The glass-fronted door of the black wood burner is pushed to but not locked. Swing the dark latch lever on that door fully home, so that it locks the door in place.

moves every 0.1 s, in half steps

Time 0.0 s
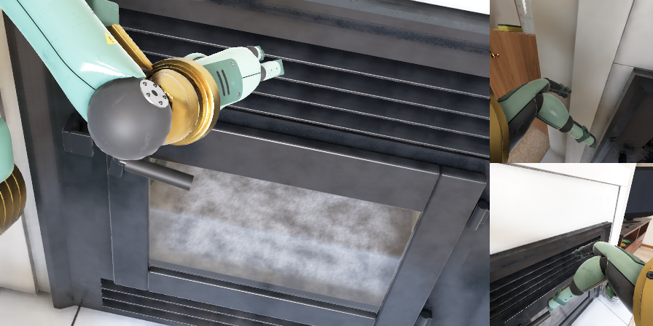C546 R503609380482565574594490532081t513490603i518589604m503590605e452571375 L419625416558565549562503422081t513510603i518411604m503411605e366570391

R499502503t500501500i500499500m500499500 L499502503
R508506502499498496500t500509501i500491501m500491500 L498500501
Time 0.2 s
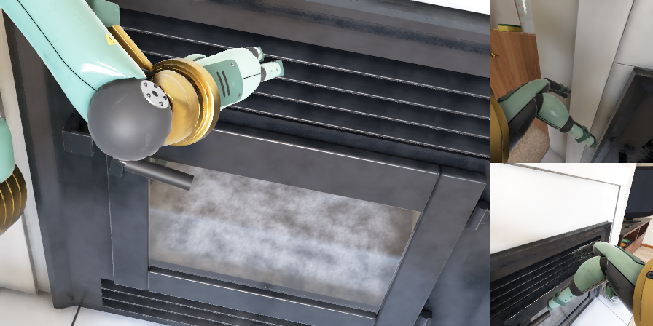C546 R503609380482565574594489532081t513491604i518587605m503589605e452570375 L419625416558565549562503422081t513510603i518411604m503411605e366570391

R526518506499496488500t500512501i500487501m500488500 L499502503
R547536512499494481500t500514501i500487501m500488500
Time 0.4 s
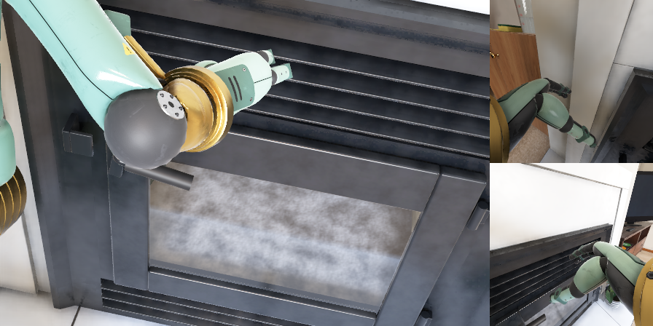C546 R507611381484566573593485534067t513499605i518578605m503580605e455570374 L419625416558565549562503422081t513510603i518411604m503411605e366570391

R562556513498494472500t500511500i500490500m500489500
R563570515497492468500t500508500i500495500m500497500
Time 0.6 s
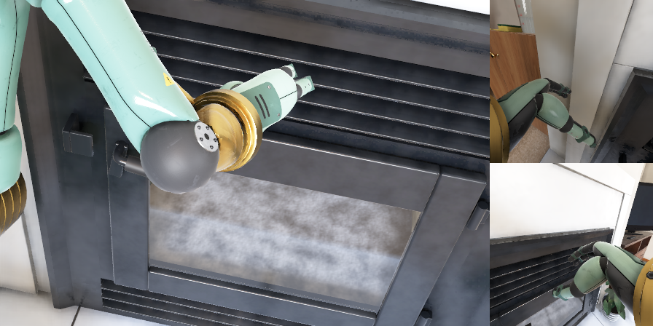C546 R512616382488568572590478536056t513505605i518573606m503575605e462571373 L419625416558565549562503422081t513510603i518411604m503411605e366570391

R557578517496490466500t500503500i500499500m500497500
R546584517496492466500t500508500i500496500m500497500
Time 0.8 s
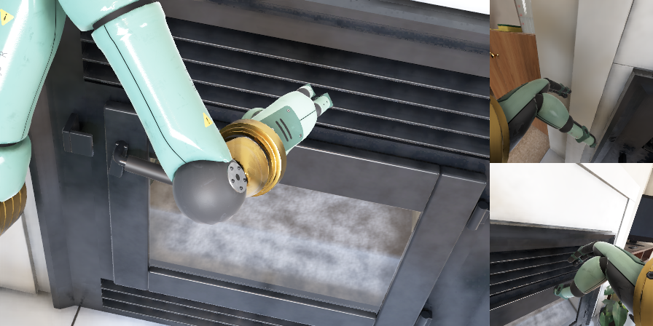C546 R520627384494570571584465541051t513508605i518571606m503573605e472572371 L419625416558565549562503422081t513510603i518411604m503411605e366570391

R534590518496492466500t501517498i500489499m500493499
R519592521495492465500t500503500i500498500m500498500 L498502504
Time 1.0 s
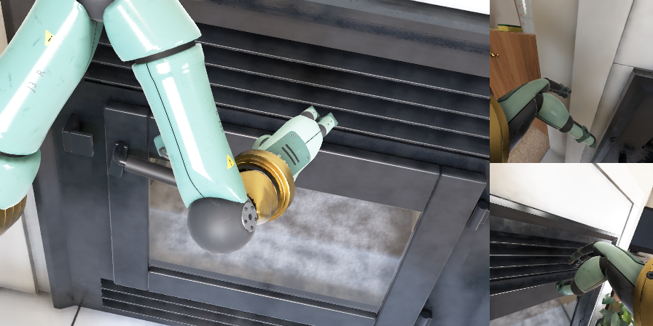C546 R524636385501571570577455545036t513518604i518565605m503569605e481576369 L419625416558565549562503422081t513510603i518411604m503411605e366570391

R505592521495490465500t500493500i500504500
R490590524496490466500i500506500
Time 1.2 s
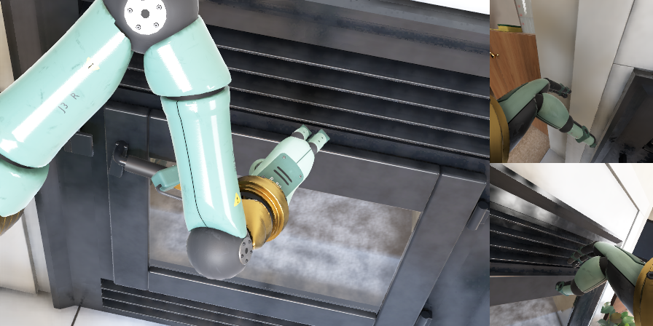C546 R524646388508571570569446548044t513512605i518569606m503570605e490582368 L419625416558565549562503422081t513510603i518411604m503411605e366570391

R476588526496490466500
R461584529494490466500 L499504503
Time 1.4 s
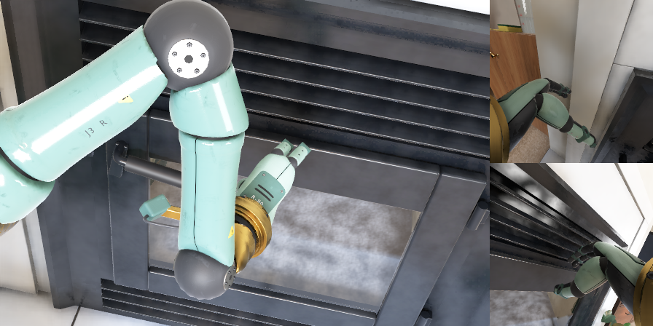C546 R521656391514571569560438551049t513509604i518570605m503570605e497589366 L419625416558565549562503422081t513510603i518411604m503411605e366570391

R451578531494490466500e551570472
R440570533495490467500e547574458
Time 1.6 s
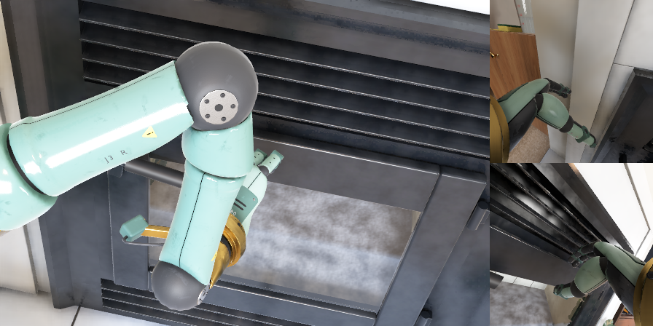C546 R517662393520570569552433553049t513508604i518570605m503570605e503597363 L419625416558565549562503422081t513510603i518411604m503411605e366570391

R428562537495488467500e539584454
R425550536496488469500
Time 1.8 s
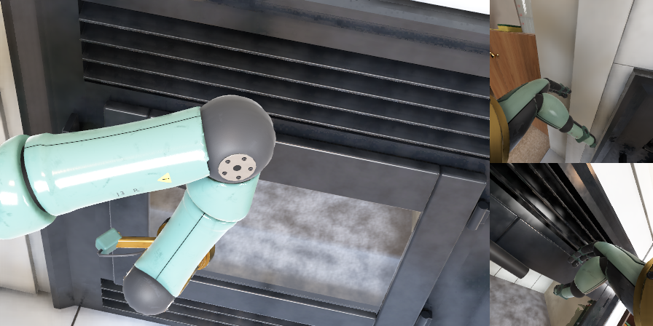C546 R508670398527568568539427556049t513508604i518570605m503570605e507607358 L419625416558565549562503422081t513510603i518411604m503411605e366570391

R430538533496490473500 L498502501
R441528528497492478500
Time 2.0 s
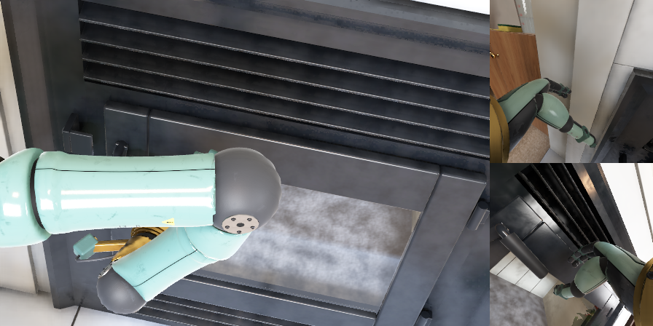C546 R501673401532566568531424558049t513508604i518570605m503570605e510616352 L419625416558565549562503422081t513510603i518411604m503411605e366570391

R453520523497492485500
R468512517499492491500
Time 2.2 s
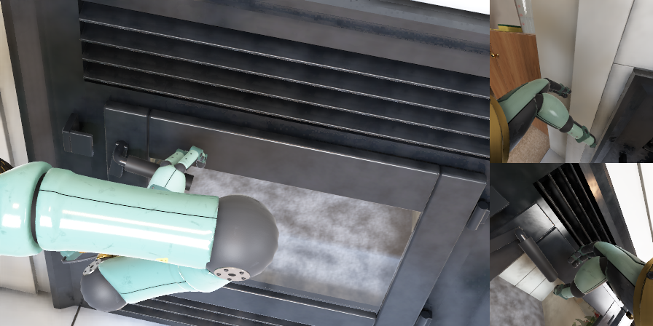C546 R497675403534564568526423559049t513508604i518570605m503570605e510623345 L419625416558565549562503422081t513510603i518411604m503411605e366570391

R484506508
hold
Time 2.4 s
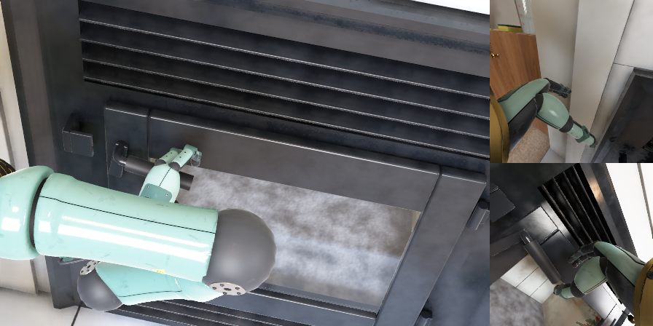C546 R496675404534564569524423559049t513508604i518570605m503570605e509626343 L419625416558565549562503422081t513510603i518411604m503411605e366570391

hold
hold
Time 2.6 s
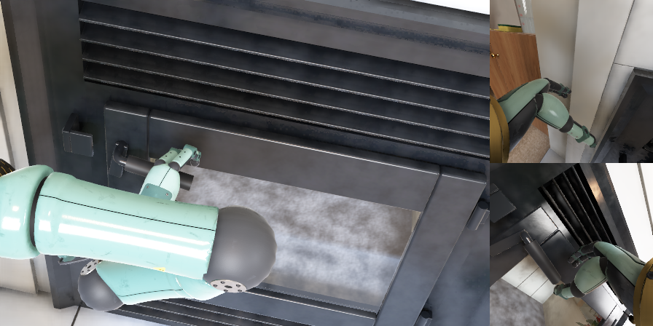C546 R496675404533564569524423559049t513508604i518570605m503570605e510625344 L419625416558565549562503422081t513510603i518411604m503411605e366570391

hold
R498504504
R496506505499500498500
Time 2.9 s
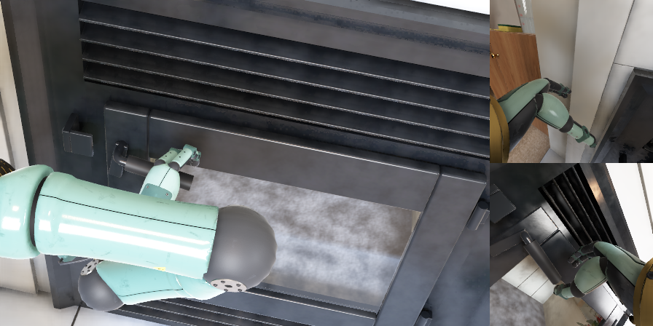C546 R496675404533564569524423559049t513508604i518570605m503570605e510625344 L419625416558565549562503422081t513510603i518411604m503411605e366570391

R496506505
hold
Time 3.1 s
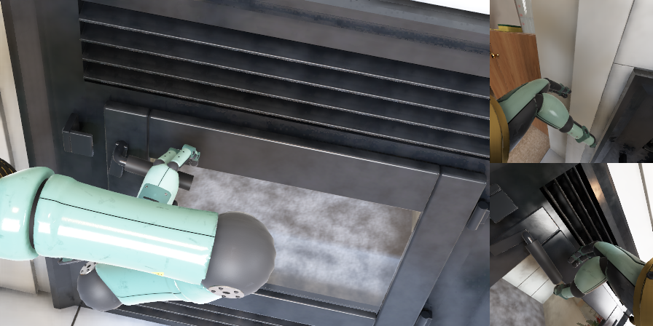C546 R496675404534564569524423560049t513508604i518570605m503570605e509626343 L419625416558565549562503422081t513510603i518411604m503411605e366570391

hold
R491510511499502503500t500504500i500497500m500497500
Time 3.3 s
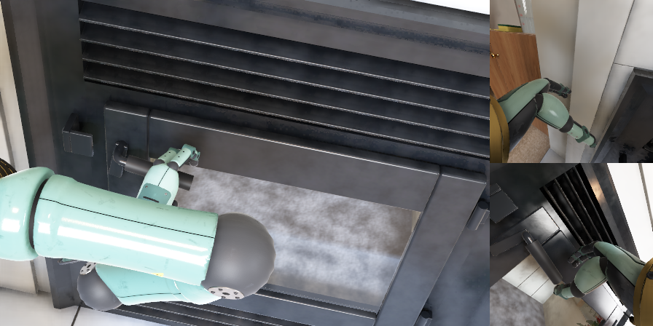C546 R496675404534564569524423560049t513508604i518570605m503570605e509626342 L419625416558565549562503422081t513510603i518411604m503411605e366570391

R484518518t500512500i500489500m500489500
R481520522t500513500i500488500m500488500
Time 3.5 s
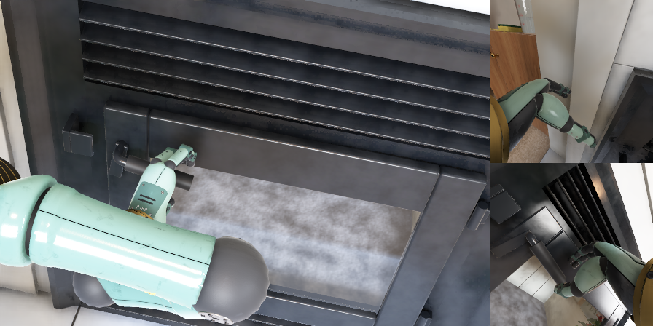C546 R494677406534565569525424559041t513512605i518566605m503566605e508632337 L419625416558565549562503422081t513510603i518411604m503411605e366570391

R481518525t500511500i500488500m500488500
R483512521t500510500i500489500m500492500
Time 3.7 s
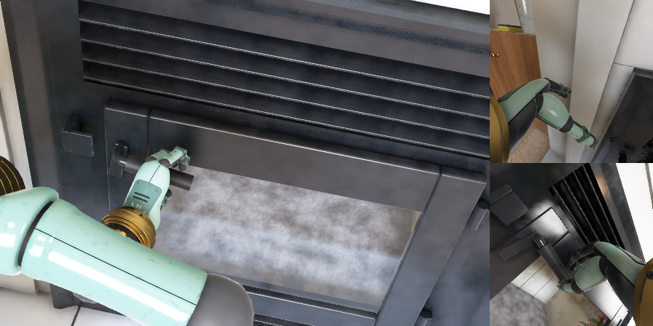C546 R493678408534564569525424559028t513519605i518560605m503560605e505638333 L419625416558565549562503422081t513510603i518411604m503411605e366570391

R487510516t500503500i500495500m500494500
Rt500503500i500499500m500496500
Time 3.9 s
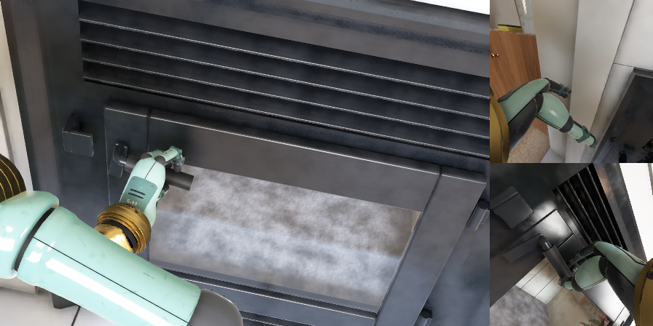C546 R491679410534564569525424559019t512523605i518555606m503554606e504641332 L419625416558565549562503422081t513510603i518411604m503411605e366570391

Rt501510497i500492497m500497498
Rt503521492i499485495m500494497
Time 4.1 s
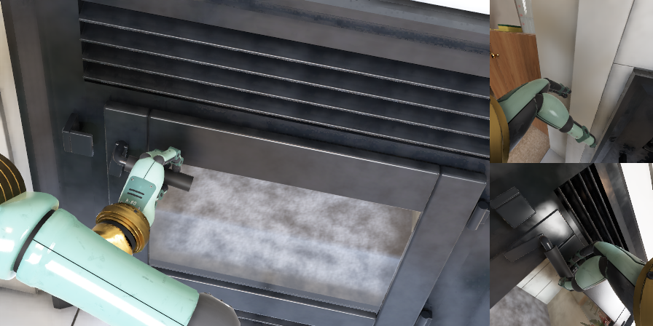C546 R491679410534565569525424560017t512524605i518554605m503554605e503642332 L419625416558565549562503422081t513510603i518411604m503411605e366570391

Rt504527489i499481493m500491496
R497506502502500506500t504526489i499481493
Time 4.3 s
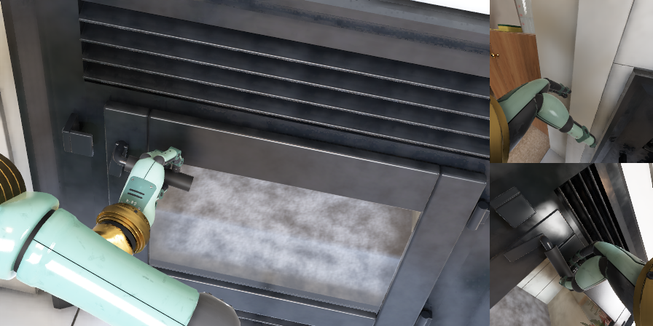C546 R491679410533565569525424560016t512525604i518553605m503553605e503642332 L419625416558565549562503422081t513510603i518411604m503411605e366570391

R497512502503500515500t504528488i499480492m501490496
R498518504505500525500t504526489
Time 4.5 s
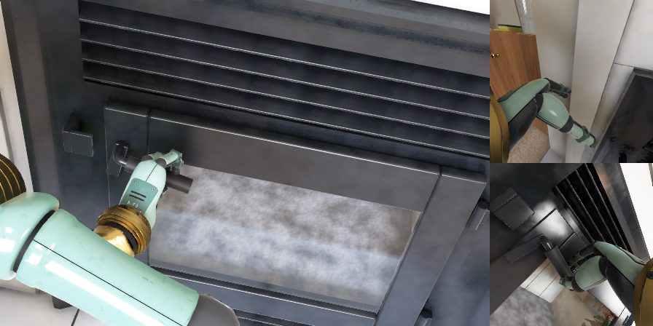C546 R491681410528566570531425558015t512525604i517553605m503553605e503642332 L419625416558565549562503422081t513510603i518411604m503411605e366570391

R496522505505500533500t504525490i500481493
R495522503505500535500t504524491i501482494m500492497
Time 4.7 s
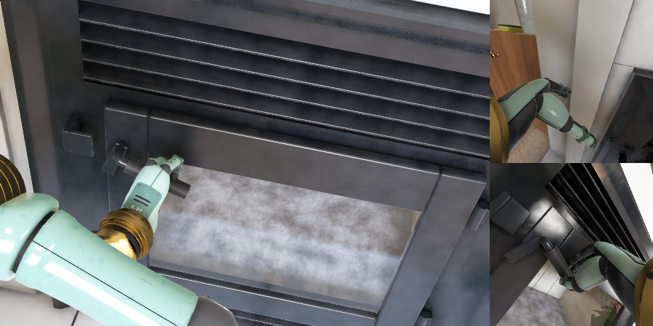C546 R490683410520567571541428556015t512525604i518553606m504553605e503642331 L419625416558565549562503422081t513510603i518411604m503411605e366570391

R493522505505500535500t504522491i500484494
R492522506506500534500t503520492i498485494m500493497
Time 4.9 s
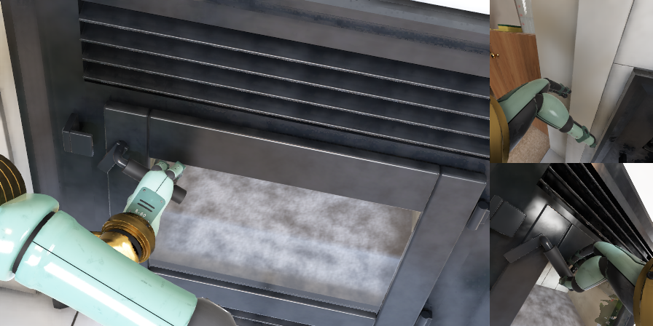C546 R490684410513568572548432555016t512525604i519553606m503553605e503642331 L419625416558565549562503422081t513510603i518411604m503411605e366570391

R489522505506500534500t503519494i498486495m501494498
R489522505506500534500t503518494i499487495
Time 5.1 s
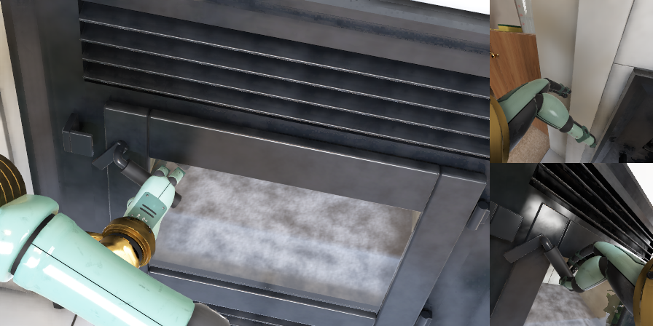C546 R488687411502566575559438553016t512524604i518553606m504553605e502644330 L419625416558565549562503422081t513510603i518411604m503411605e366570391

R487520506505500535500t503519493i499486495
R487520506505500535500m500494498
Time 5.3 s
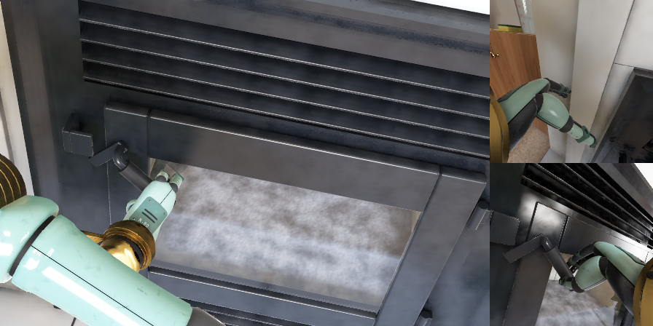C546 R487688411496565576565444552016t512524604i518553605m504553605e502645330 L419625416558565549562503422081t513510603i518411604m503411605e366570391

R486518507508500536500t504520493
R485518506508500536500t504522492i499485494m500493497
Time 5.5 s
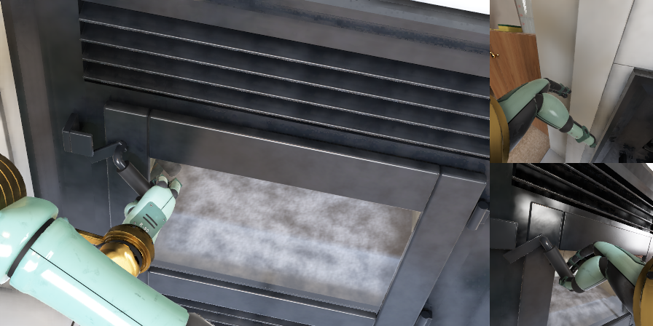C546 R485690411485560578573454550016t512524604i517553605m504553605e501646329 L419625416558565549562503422081t513510603i518411604m503411605e366570391

R485518506506498534500t504523491
R483516507506498534500t504523492i500484494
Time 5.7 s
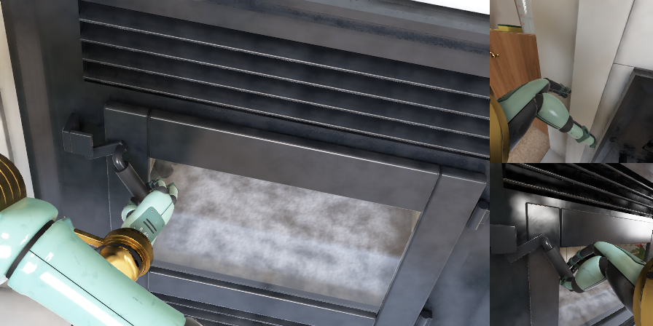C546 R483692412477556580578462549016t512524604i517553605m504553605e500647329 L419625416558565549562503422081t513510603i518411604m503411605e366570391

R483514507505500535500t504524491
R483512507505500535500
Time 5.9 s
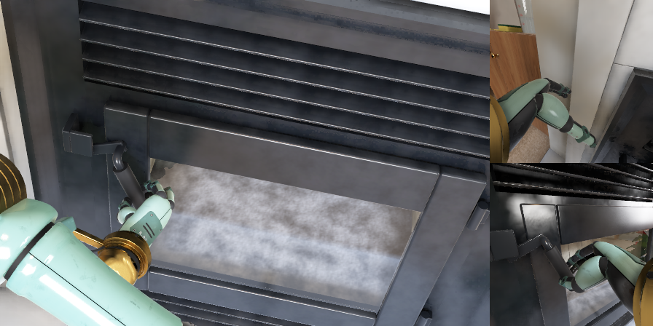C546 R481693412470551581583473548016t513524604i519553605m504552605e499649329 L419625416558565549562503422081t513510603i518411604m503411605e366570391

R480512506506500534500
R478510507506500534500t504523492
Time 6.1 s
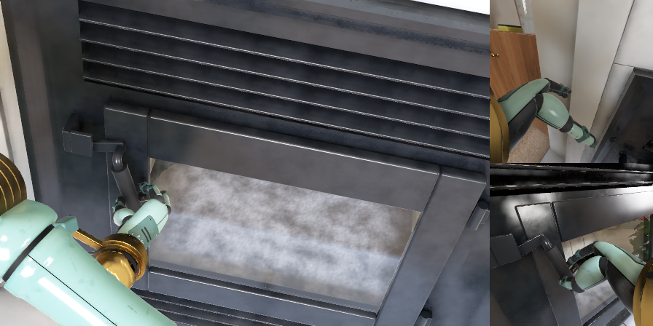C546 R479694412464544582586482548016t513524604i519553605m504552605e498650328 L419625416558565549562503422081t513510603i518411604m503411605e366570391

R478508507506500534500
R481508508507500532500
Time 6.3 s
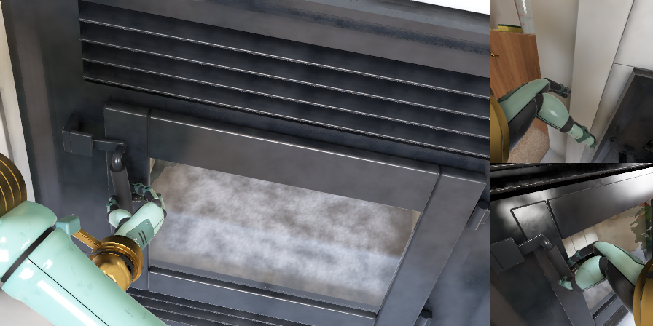C546 R477694413458537583588492547016t513524604i519553605m504552605e497652328 L419625416558565549562503422081t513510603i518411604m503411605e366570391

R485506506505500525500
R487504506504500519500t504522492i498485494m500494498
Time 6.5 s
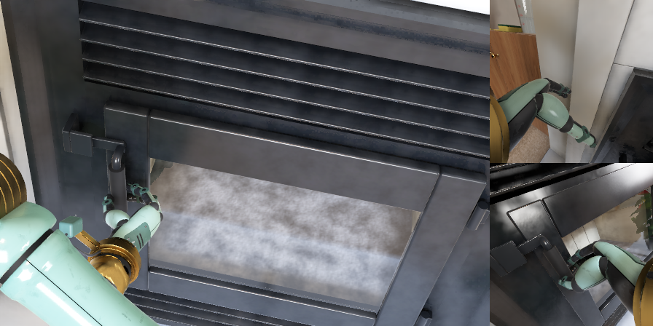C546 R476694413455532584588500547016t513524604i519553605m504552605e496653328 L419625416558565549562503422081t513510603i518411604m503411605e366570391

R490502507503500515500
R492502506
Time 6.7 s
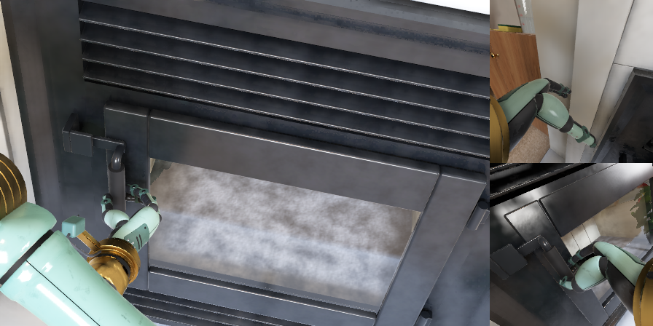C546 R475694413454528584588503547016t512525604i517553605m503553605e495653327 L419625416558565549562503422081t513510603i518411604m503411605e366570391

R493502505499500503500
hold
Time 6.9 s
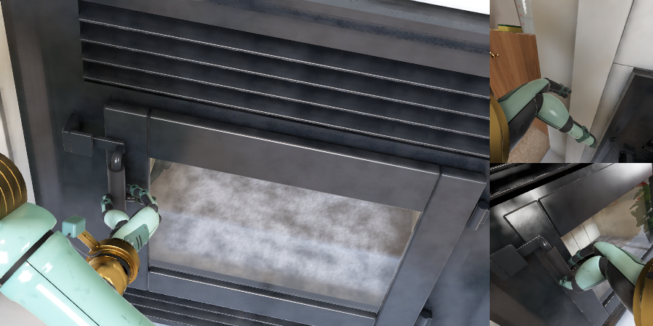C546 R475694413454528584588504547016t512525604i517553605m503554605e495653327 L419625416558565549562503422081t513510603i518411604m503411605e366570391

Rt505522492i499483494m500492497
Rt504517495i500487496m500494498
R496502505499498496500t501506499i500496499m500498500
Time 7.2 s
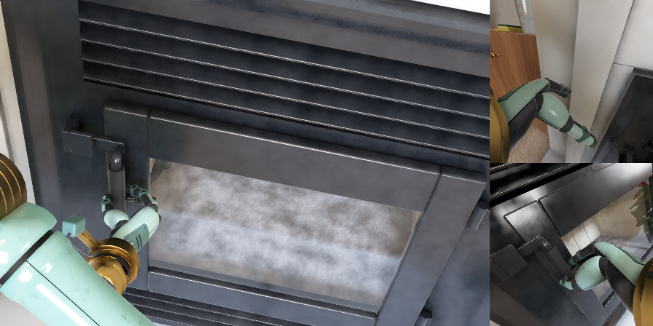C546 R475694413454528584588504547016t512525604i517553606m503554605e495653327 L419625416558565549562503422081t513510603i518411604m503411605e366570391

R498502504499498491500t500499500i500501500m500501500
R499502503t500498500i500502500m500502500
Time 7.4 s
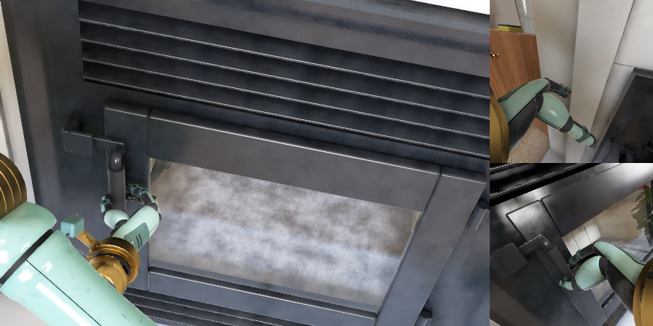C546 R475694413455530584588501547019t512523604i517555606m503555605e495653328 L419625416558565549562503422081t513510603i518411604m503411605e366570391

R501502502t500497500i500503500m500503500
R503500498499500498500t500496500i500504500m500504500
